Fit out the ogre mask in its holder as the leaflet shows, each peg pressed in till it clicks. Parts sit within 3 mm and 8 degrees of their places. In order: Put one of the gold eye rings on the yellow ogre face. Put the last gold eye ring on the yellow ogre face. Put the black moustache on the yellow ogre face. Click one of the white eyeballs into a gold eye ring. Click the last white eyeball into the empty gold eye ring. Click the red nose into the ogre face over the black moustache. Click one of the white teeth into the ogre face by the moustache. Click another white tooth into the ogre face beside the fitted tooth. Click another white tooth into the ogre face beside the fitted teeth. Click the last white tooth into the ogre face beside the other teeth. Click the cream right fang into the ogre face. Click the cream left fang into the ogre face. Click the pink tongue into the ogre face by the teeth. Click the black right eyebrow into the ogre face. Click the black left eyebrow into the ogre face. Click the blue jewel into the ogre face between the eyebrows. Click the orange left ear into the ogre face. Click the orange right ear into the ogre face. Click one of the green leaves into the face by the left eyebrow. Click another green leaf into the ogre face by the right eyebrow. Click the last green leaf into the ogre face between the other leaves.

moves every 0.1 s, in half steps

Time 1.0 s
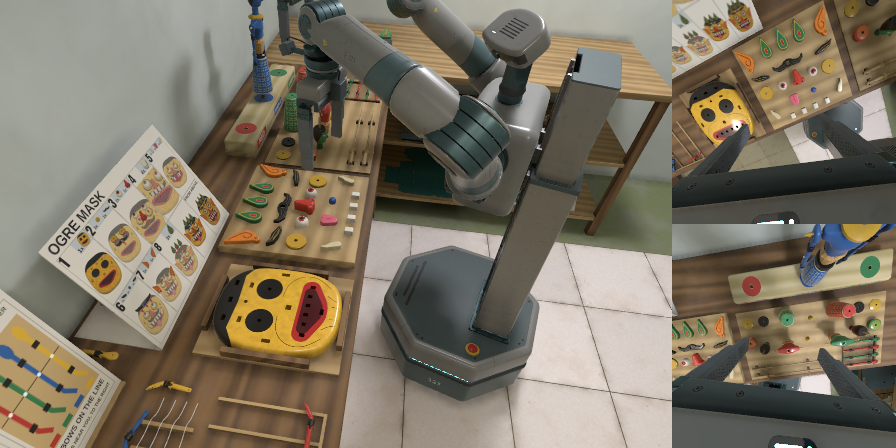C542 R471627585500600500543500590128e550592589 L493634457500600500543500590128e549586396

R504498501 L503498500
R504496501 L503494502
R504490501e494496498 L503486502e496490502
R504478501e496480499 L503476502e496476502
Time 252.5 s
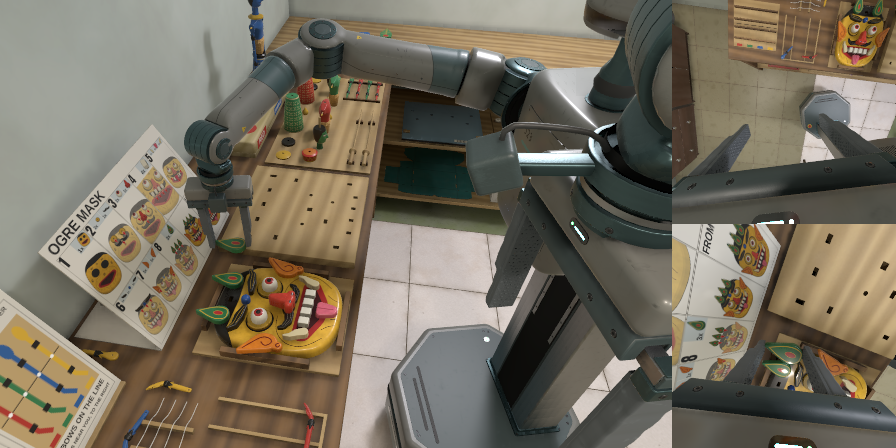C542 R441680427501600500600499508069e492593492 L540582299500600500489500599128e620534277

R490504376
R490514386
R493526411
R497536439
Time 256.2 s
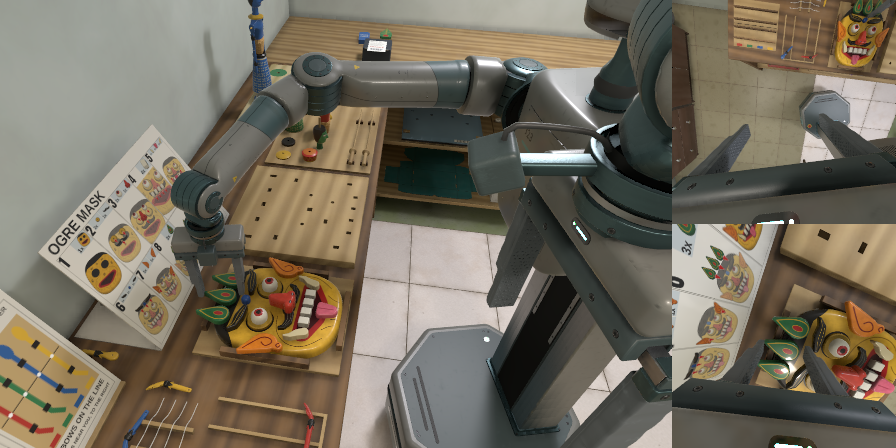C542 R441689402500600500600500509073e490601468 L540582299500600500489500599128e620534277

R537500491
R524500496
hold
R503498502500500500460
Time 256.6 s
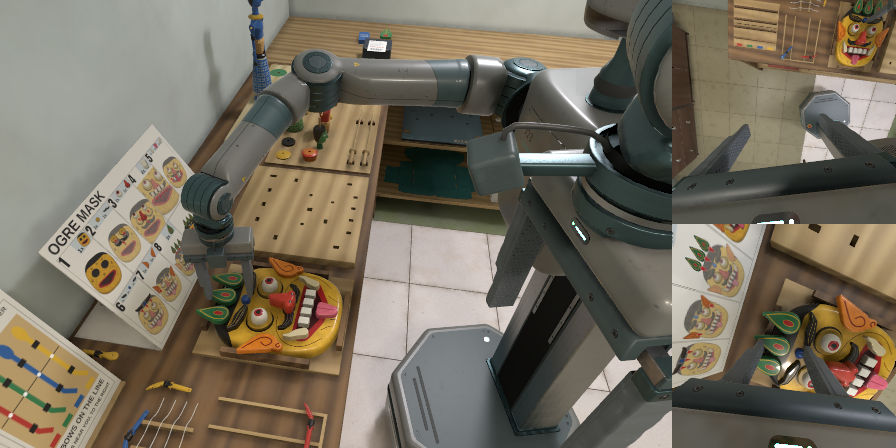C542 R445689401500600500600500509072e490600470 L540582299500600500489500599128e620534277

R502498501500500500460
R502498501500500500460
R502496501500500500474
hold
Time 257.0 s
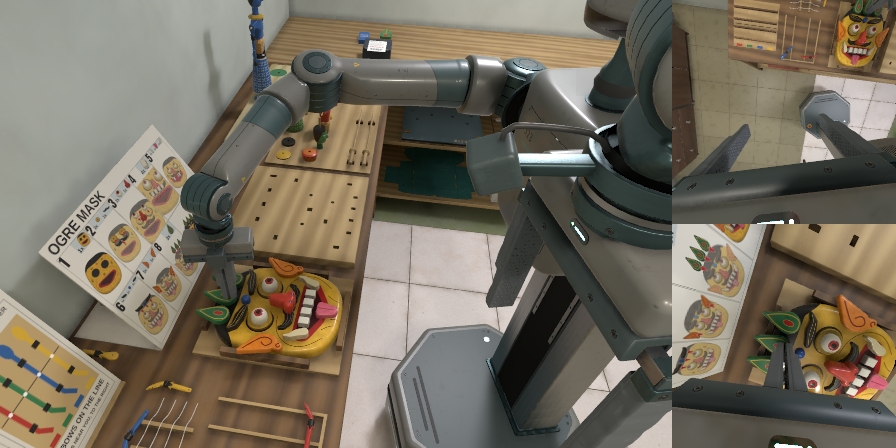C542 R445689401500600501600500509004e490600470 L540582299500600500489500599128e620534277

hold
R503500502
R503504502
R503512502
R504526505
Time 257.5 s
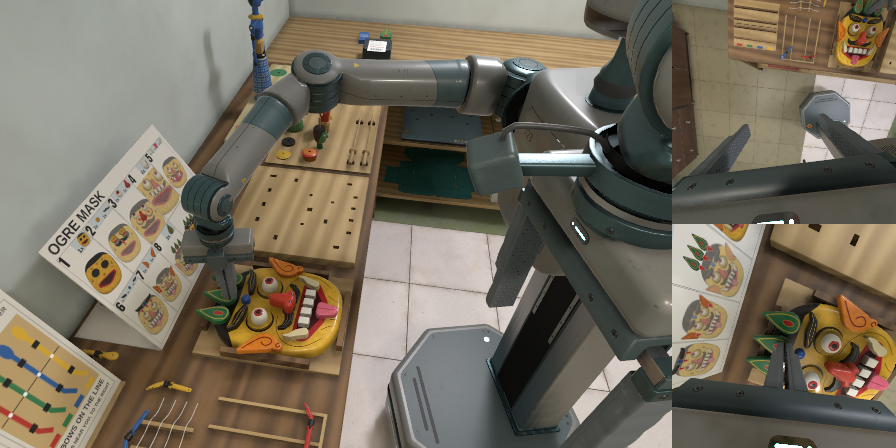C542 R445690401500600500600500509003e490600470 L540582299500600500489500599128e620534277

R505538506
R505540506
hold
hold
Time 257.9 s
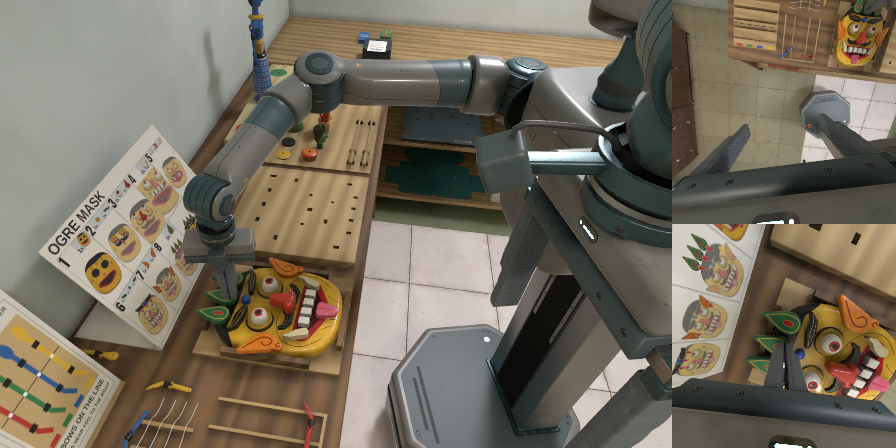C542 R445690401499600500600501509003e490601470 L541582299500600500489500599128e620534277

hold
hold
R504506505
R503472502500498500500
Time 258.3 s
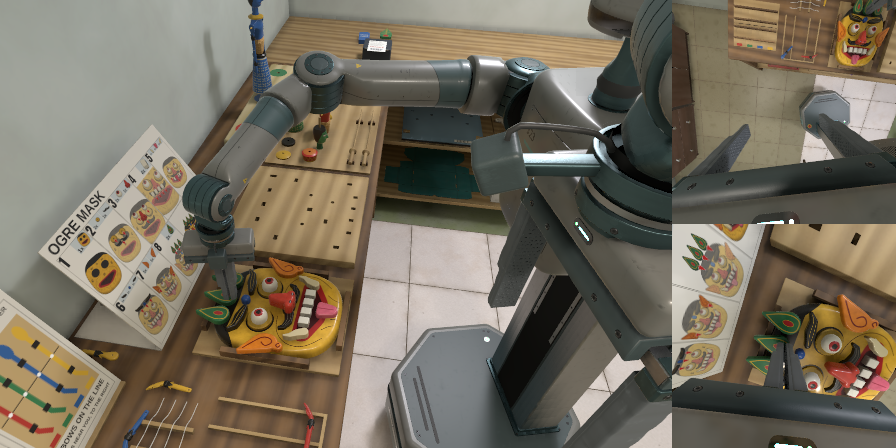C542 R445690401500600500600500509003e490601470 L540582299500600500489500599128e620534277

R503444502500490500500
R504418501499480502500
R509402502500470500500
R512400501500462500500e506446499
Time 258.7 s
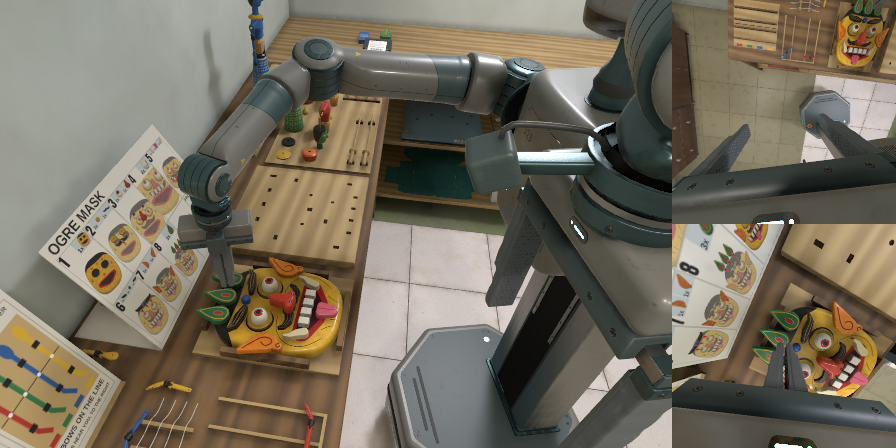C542 R445677401499600500598501521004e491594472 L540582300500600500489500599128e620534277

R513398500500458500500
R516400499500454500526
R526400500501454498500
R534402499501454498540
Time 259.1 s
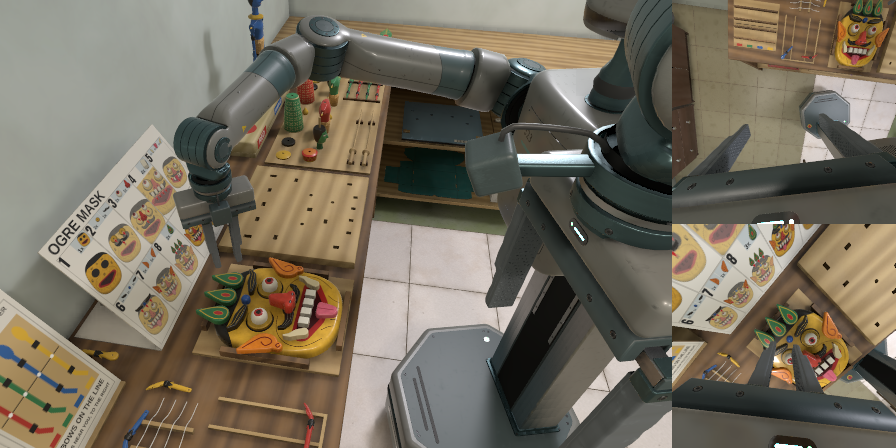C542 R448662400499600500590501544030e492584473 L540582299500600500489500599128e620534277

R551414494500456500540
R565432492500456500540
R576458490500456500540
R576480490501454498532
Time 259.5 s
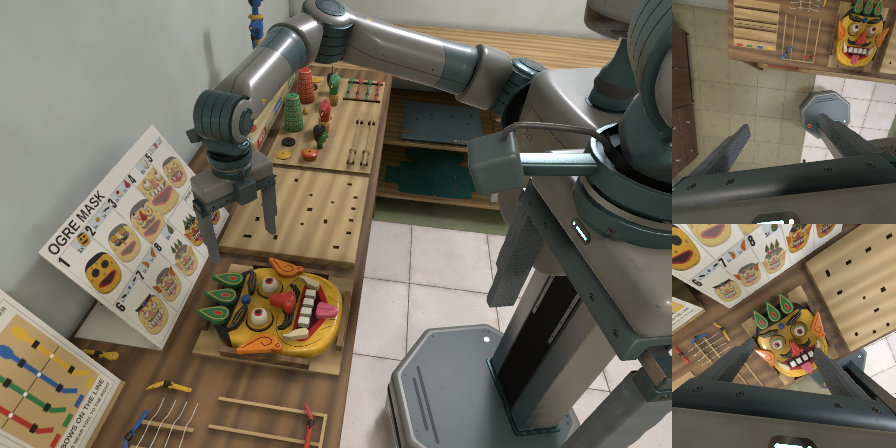C542 R459649399499600500573501569120e494577477 L540582299500600500489500599128e620534277

R567496491501454498500
R552502495501458498500
R532502497498472499500
R516500499498486499500
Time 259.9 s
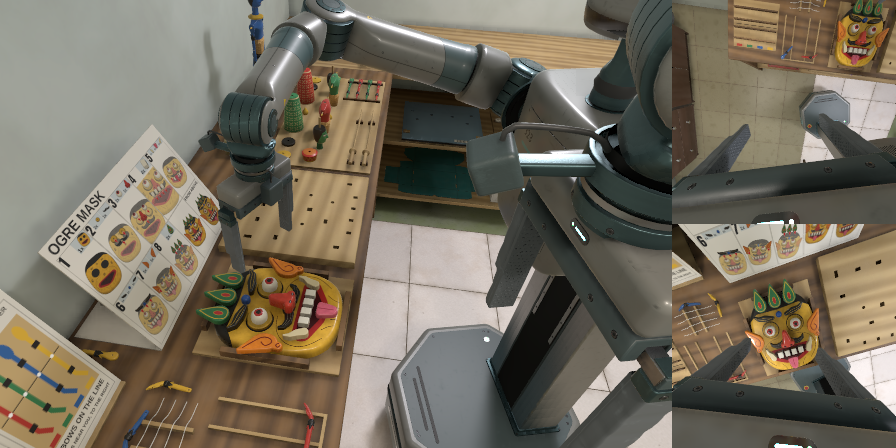C542 R467649397499600500556500583120e494576478 L540582299500600500489500599128e620534277

hold
hold
hold
hold
